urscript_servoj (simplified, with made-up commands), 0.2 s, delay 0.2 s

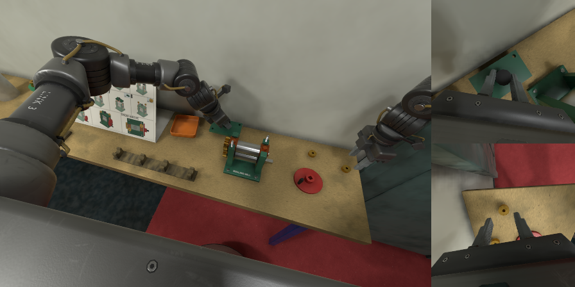R joints 102 43 -127 90 -61 9 -139, 546 -393 933, -1 0 -100, -100 -10 1, 46. L joints 87 23 -109 88 -41 -9 -77, 629 82 922, 32 -38 -87, -76 -65 1, 31. Torso joints 797. Base. Head 12 54. Camera 124 16 1483, 57 12 -81, 21 -98 0
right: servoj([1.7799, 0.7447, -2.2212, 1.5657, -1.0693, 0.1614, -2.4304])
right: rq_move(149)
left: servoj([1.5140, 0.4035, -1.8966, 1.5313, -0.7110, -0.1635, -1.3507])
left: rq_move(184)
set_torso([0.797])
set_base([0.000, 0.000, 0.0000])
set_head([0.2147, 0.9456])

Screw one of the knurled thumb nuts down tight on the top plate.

right: servoj([1.7245, 0.7372, -2.2241, 1.5415, -1.0272, 0.1327, -2.4379])
left: servoj([1.6508, 0.4286, -1.8319, 1.6740, -0.8417, -0.1435, -1.2104])
left: rq_move(254)
set_base([0.000, 0.000, -0.0003])
